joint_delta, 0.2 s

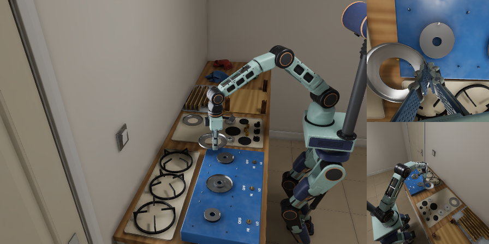R joints -26 43 5 76 -3 60 13, 549 290 982, 0 1 -100, -30 95 1, 4. Torso joints 390. Base. Camera 341 1534 1886, 24 -82 -51, -97 -25 -5

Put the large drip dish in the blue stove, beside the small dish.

R441497485503511498618496 B500500500
